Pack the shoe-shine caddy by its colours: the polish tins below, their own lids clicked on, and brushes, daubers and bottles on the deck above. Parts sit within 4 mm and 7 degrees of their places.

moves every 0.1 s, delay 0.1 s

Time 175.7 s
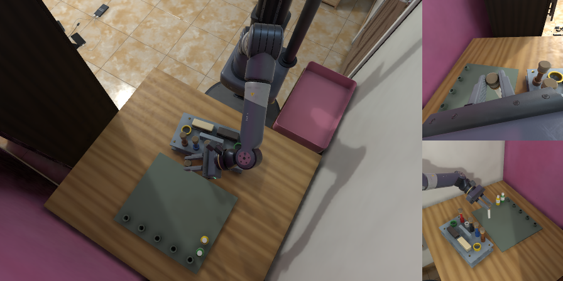C570 R485722314414550510512501599027e543651381

R543501531501512500500
R541508529500511500500
R534513524500509499500
R523515517501506499500
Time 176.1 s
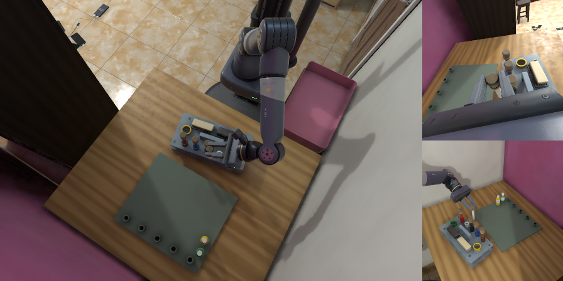C570 R503723326416550524528501596027e550649382

R513512510
R505506505
hold
hold
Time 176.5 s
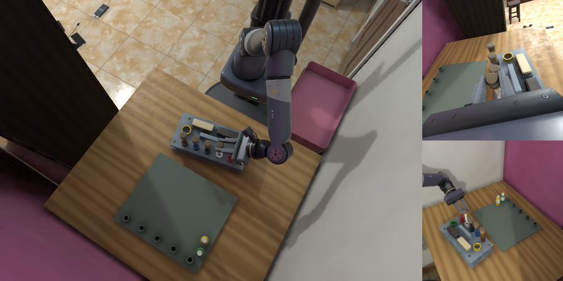C570 R508728329418550527532500595027e551650382

hold
hold
hold
R499500500
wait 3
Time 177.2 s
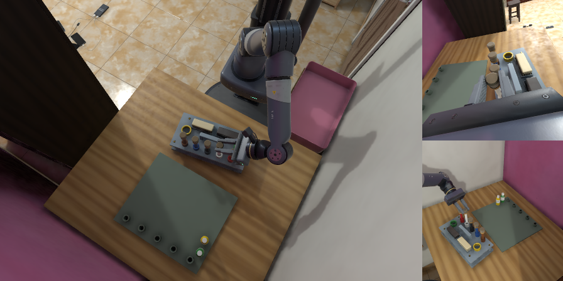C570 R508728329418550527532500595027e551650381

R499500502
R500503502
R500505502
R500505502
R500505502
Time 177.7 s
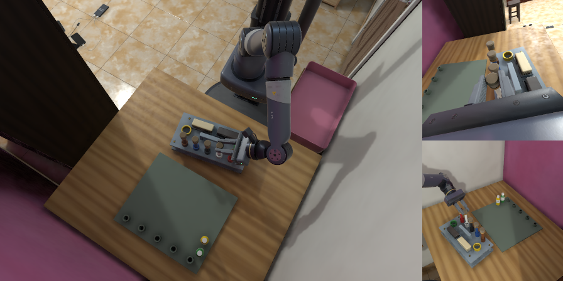C570 R508730329418550527531500595027e551651381

R500505502
R500505501
R500505501
R500505501
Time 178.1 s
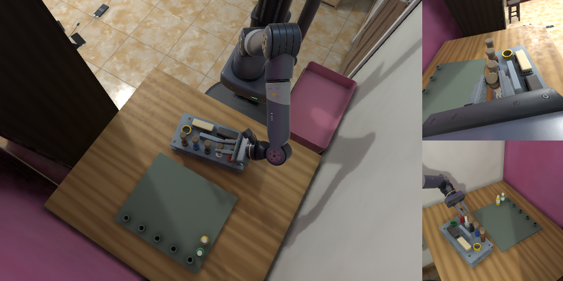C570 R508732329418550527532500595027e551651380

R500505502
R499505502
R499505501
R499505501
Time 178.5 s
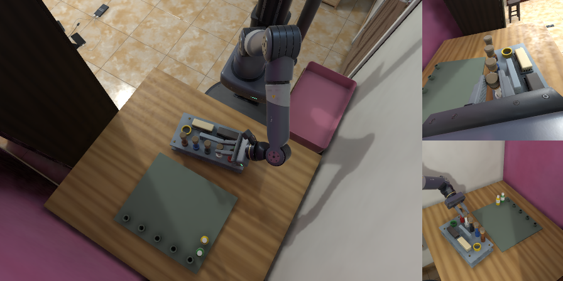C570 R508735330418550527531500595027e551653378

R500505501
hold
hold
R499500501500500500520
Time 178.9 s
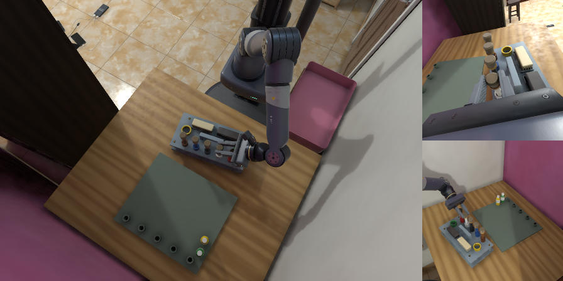C570 R508736330418550527531500595027e552653378

hold
hold
hold
hold
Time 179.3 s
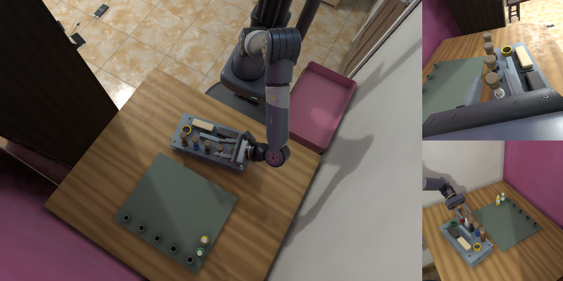C570 R508736330418550528531500595047e552653378

R500491501
R500479501
R498472489500497500500
R496470472500493500500
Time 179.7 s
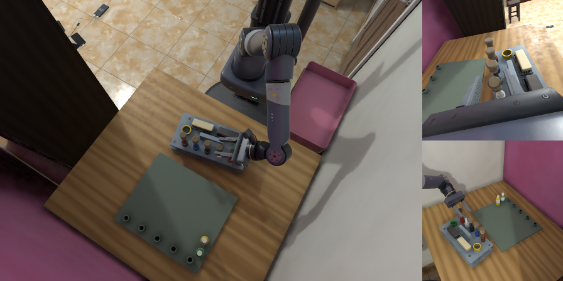C570 R508731329418550527531499595047e551652380

R495479458499488500500
R494492449499484500500
R494506446500482500500
R495516449500481500500
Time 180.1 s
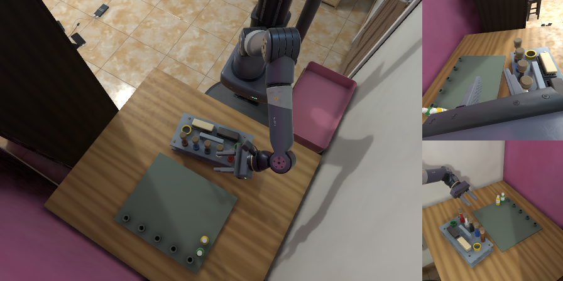C570 R506725306414550508509500600047e551655375

R495522451499480500500
R496524451499480500500
R496525451499480500500
R496526451499480500500
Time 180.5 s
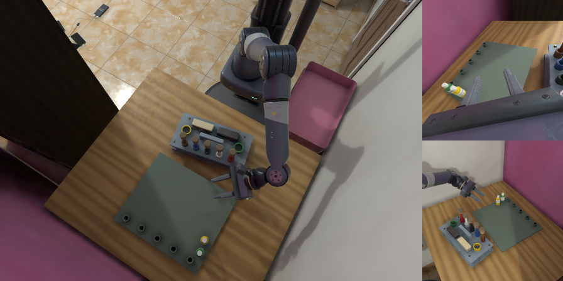C570 R504733287415550486484500599047e551662370

R496527451500481500500
R497528450500481500500
R497529453499483500500
R497530456499485499500
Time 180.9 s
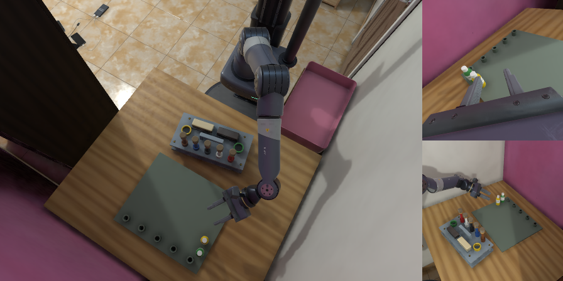C570 R502745265421550463457499590047e548673361

R498528465499488499500
R499523477499493500500
R500515488500496500500
hold
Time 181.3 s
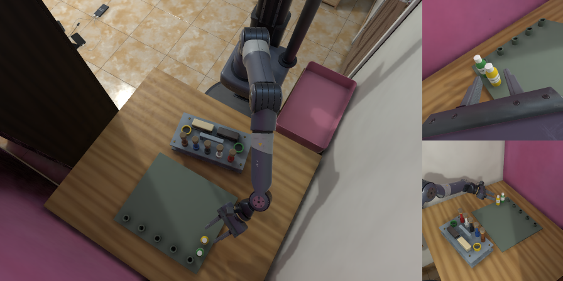C570 R502756251428550452445500583047e545688354

hold
hold
hold
R495504498
R490509494
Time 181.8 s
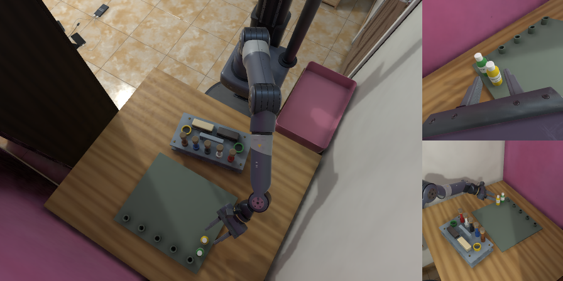C570 R501757250428550452444500583047e545689353

R486512493
R486511493
R488510494499500500500
R491508495
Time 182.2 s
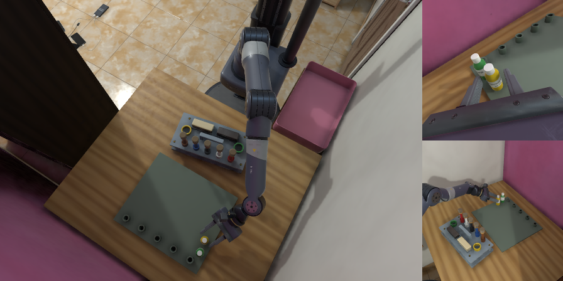C570 R496761247428550452444500583047e542695351

R495503498
R498501501
hold
hold
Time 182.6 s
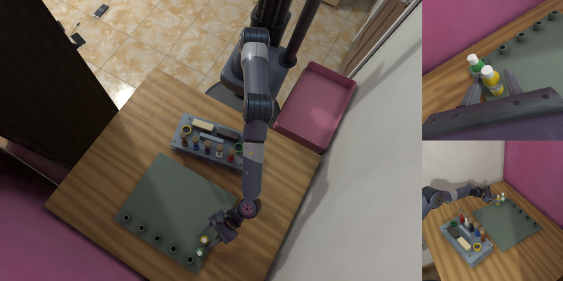C570 R494764246428550452444500583047e541699350

hold
hold
R500498501
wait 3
R499499501500500500495
hold
R500499501500500500495
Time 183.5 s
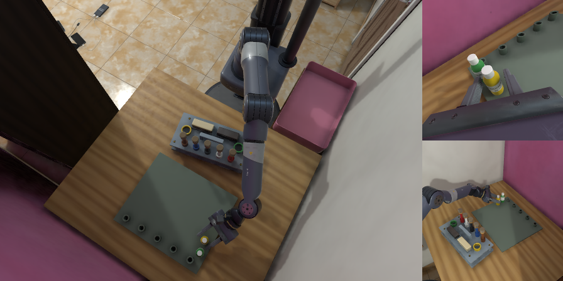C570 R494764246428550452444500583042e541699350

hold
R500499501500500500495
hold
R499499501500500500495
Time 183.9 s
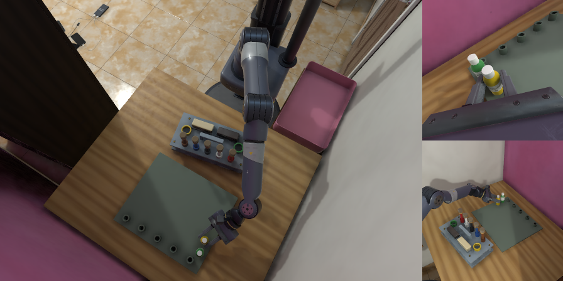C570 R494764246428550452444500583032e541699350

hold
R499499502500500500495
hold
R500493501500500500495
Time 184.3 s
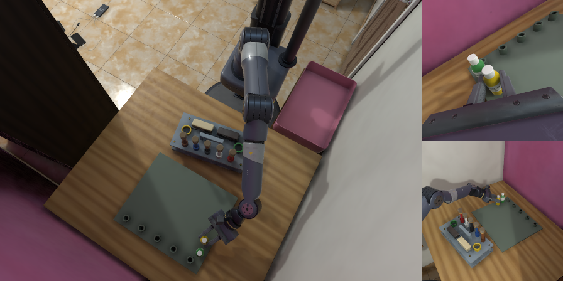C570 R494764246428550452444500583029e541699350

R500482501
R498472509499500500504
R495467523
R493465535500500499500
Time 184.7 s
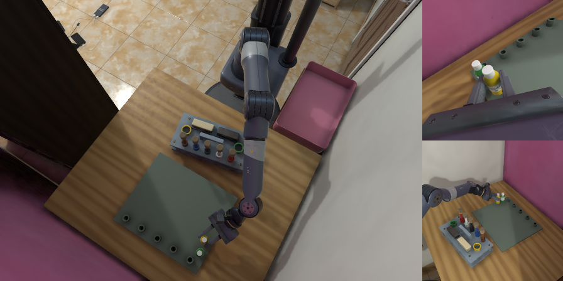C570 R494757247428550452444500583029e541693352

R492467541
R492471543
R492472545
R491473545
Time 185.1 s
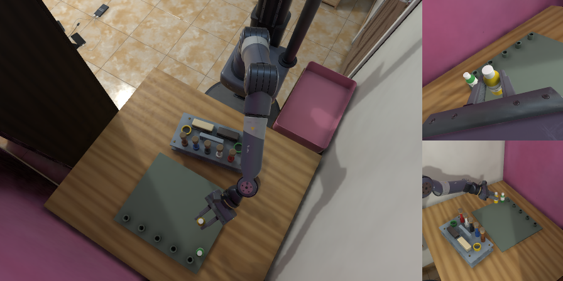C570 R491742266429550451444501583029e539665367

R490474546
R491475546
R491475547
R491475547
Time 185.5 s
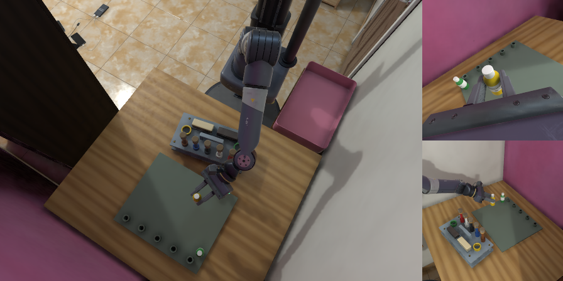C570 R487732283428550451444501583029e539653379

R491475547
R491476547
R491477546
R490477547
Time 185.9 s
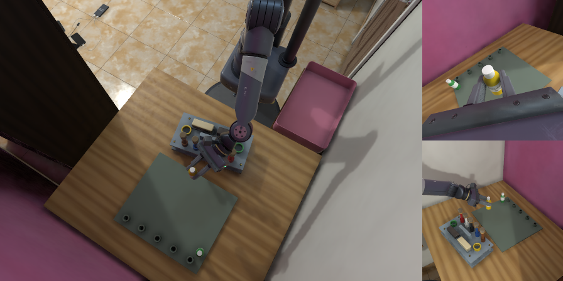C570 R484721306428550451444501583029e539638402

R490478547
R490482548
R491488550
R491498549
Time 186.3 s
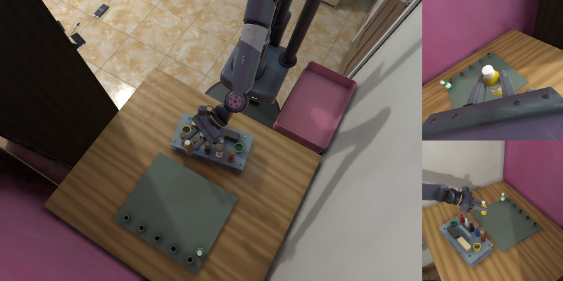C570 R480713327429550451444501583029e541631422

R490508548
R491519544
R493530536501501500500
R495539526
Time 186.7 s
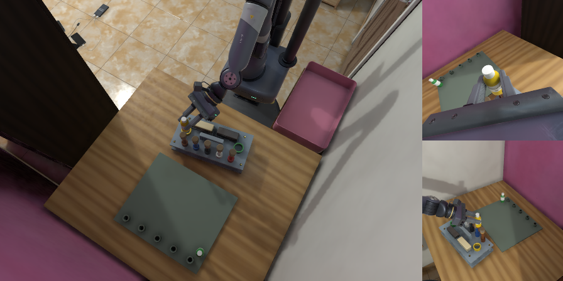C570 R476718347428550451444501583029e543630430

R497545517
R498542510
R499532506
R499519504
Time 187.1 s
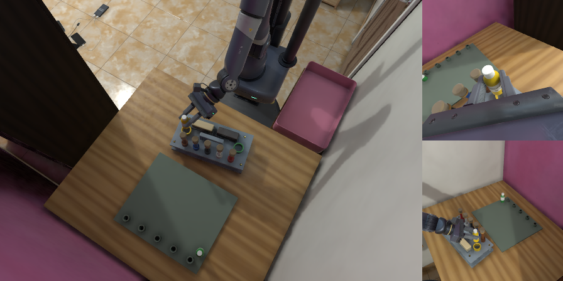C570 R475734353428550452444500583029e537632420

R500507502
hold
hold
hold
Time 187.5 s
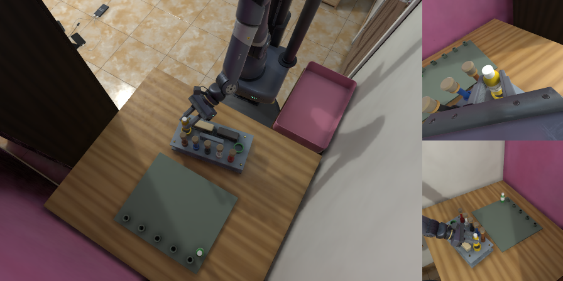C570 R475739354428550452444500583029e534634414

hold
R499500501
hold
hold
R500500500
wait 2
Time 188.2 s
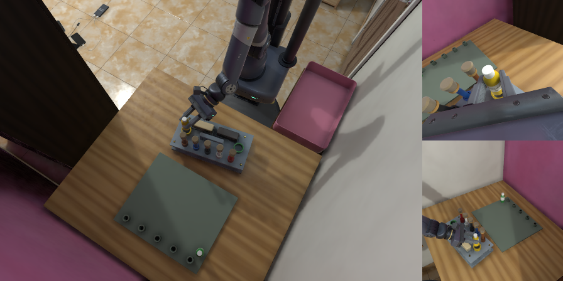C570 R475739354428550452444500583029e534634414

hold
R499502500
R499504500
R500505501
R500505501
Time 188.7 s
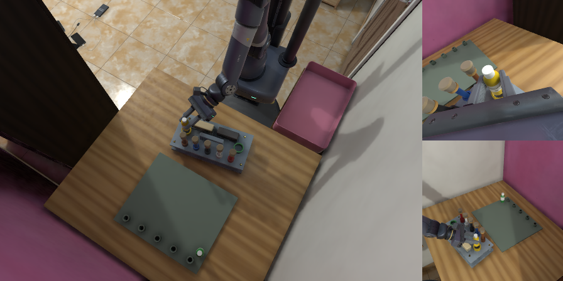C570 R475740354428550452444500583029e533635413

R499505500
R499506500
R500505500499500501500
R500505501
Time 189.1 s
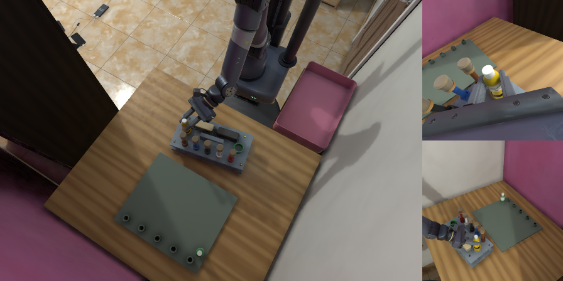C570 R474743354428550452444500583029e531636410

R500505501
R499505501
R500505501
R500506501
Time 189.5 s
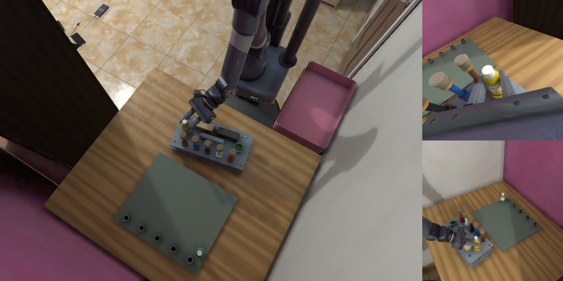C570 R474745354428549451444500583029e530637407

R500506501
R499505501
R500505501
R500506501
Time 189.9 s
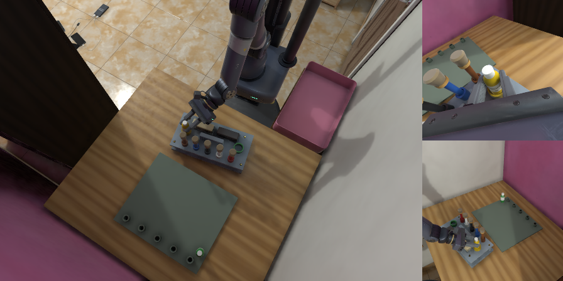C570 R474748354428549451444501583029e528639403

R500505501
hold
R500500501
hold
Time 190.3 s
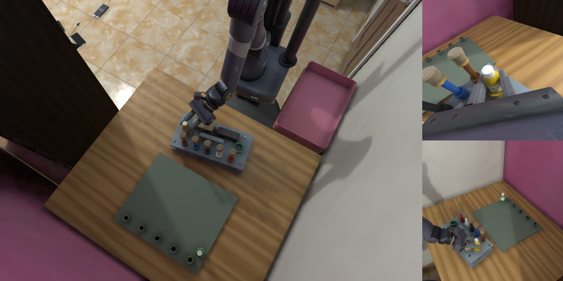C570 R474749354428548451444501583029e527640402

hold
hold
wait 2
R500500501501500500517
hold
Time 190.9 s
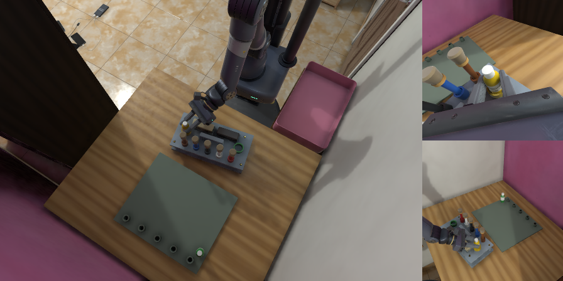C570 R474749354428549451444500583030e527640403

hold
hold
R499493500
R500482500
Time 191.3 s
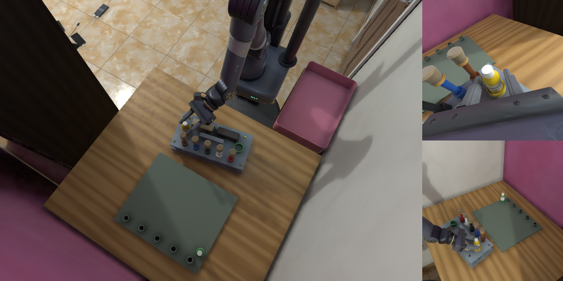C570 R474748354428549451444500583046e528639404

R500468500
R500456498
R502452489499499500500
R506457473499498500500
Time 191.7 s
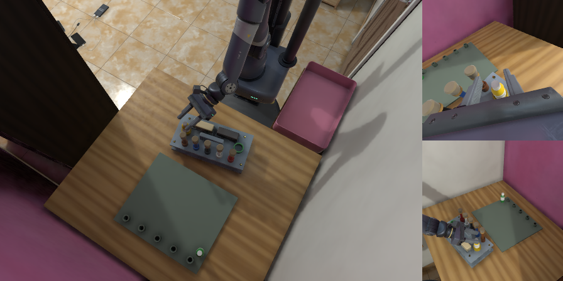C570 R474734353428549451444500583046e535633417

R508470459500498500500
R509481450500497500500
R510492448500497500500
R510497448500496500500
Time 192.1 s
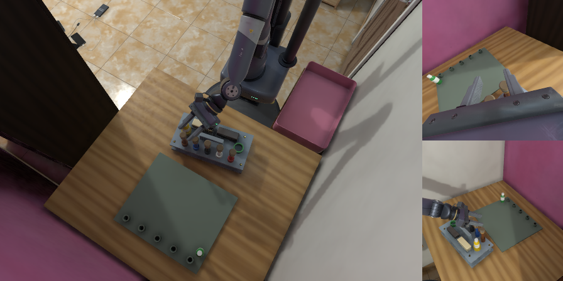C570 R478722335429549449441500581046e539632420

R510501447500496500500
R510503447500496500500
R511507447500496500500
R511511450500496500500
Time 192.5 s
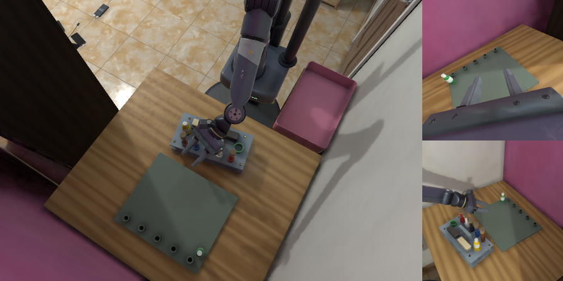C570 R483724308433550445436500577046e537639401

R510515450500495500500
R509518451500495500500
R510521451499496500500
R510521453499496500500
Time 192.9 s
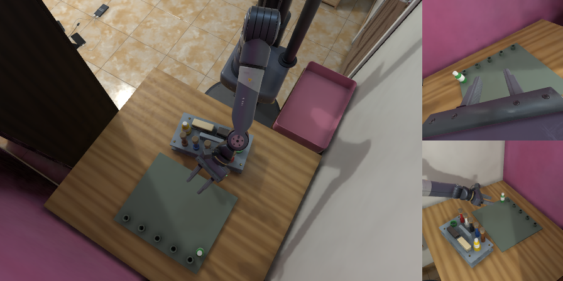C570 R487730288436550442432499574046e537646388

R510522452500496500500
R509522453500496500500
R509523453499496500500
R509523455499497500500
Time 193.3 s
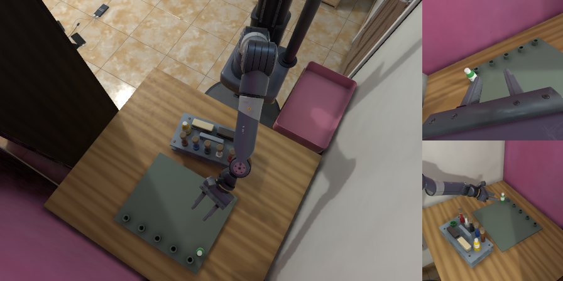C570 R492742264440550438428499569046e537664368

R509525455500497500500
R508525457500497500500
R506523464499497500500
R504519475
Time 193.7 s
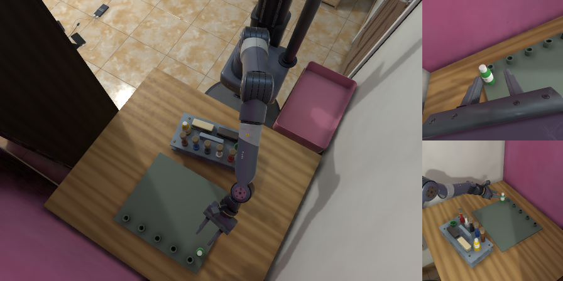C570 R495753245443551436425499566046e537683356

R502512487
R500505496
R499500500
hold
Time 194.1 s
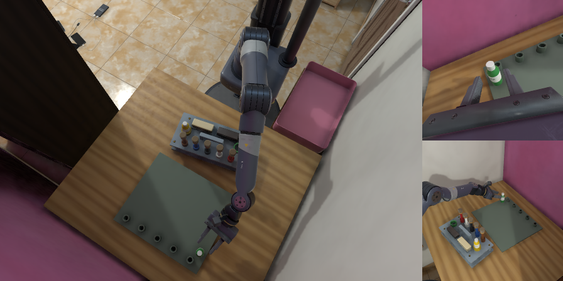C570 R496757241443550435425500566046e538689354

hold
hold
hold
R499498502
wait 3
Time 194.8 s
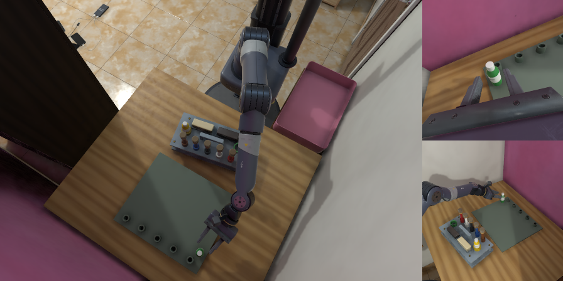C570 R496757241443550435425500566046e537689354

R496504497
R492509493
R490512490
R490510490
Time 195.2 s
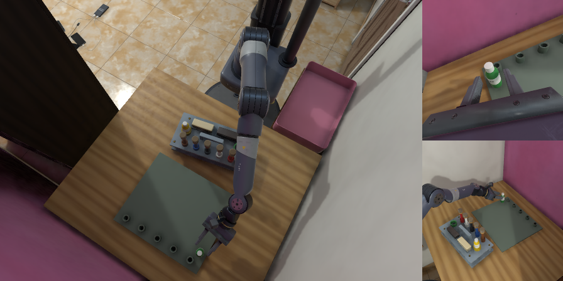C570 R493760238443550435425500566046e536695352

R491510491
R492507493
R495504497
hold
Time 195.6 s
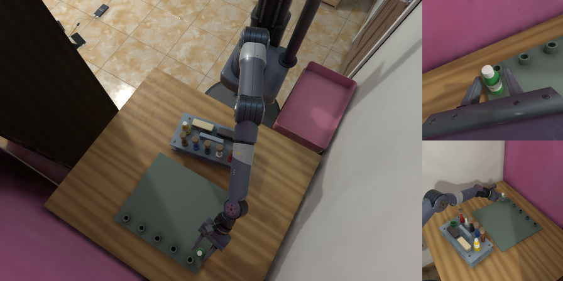C570 R490764235443551435425500566046e534703350

hold
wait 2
R500498501500500500495
hold
R500499501500500500495
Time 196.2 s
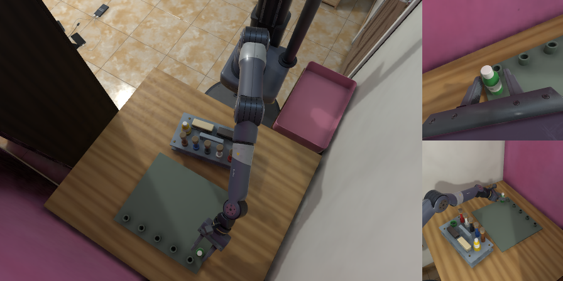C570 R490764235443550435425499566041e534703350

R500499501500500500495
R500499501500500500495
R500499501499500500495
R500499501499500500495
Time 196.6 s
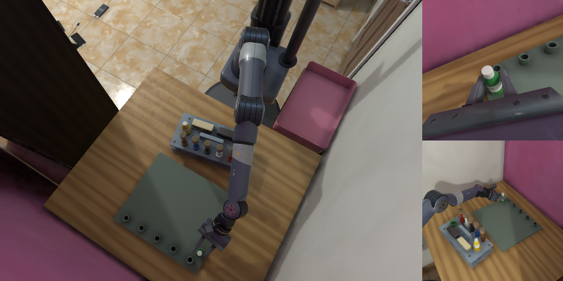C570 R490764234443550435425499566031e534703350

hold
R499499502500500500495
hold
R499499501500500500495
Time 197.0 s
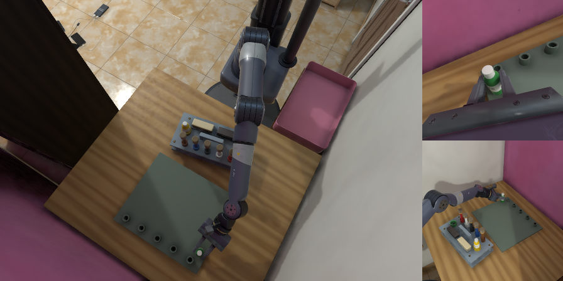C570 R490764234443550435425500566029e534703350

R499499501500500500504
R500493503
R501483506
R505473515
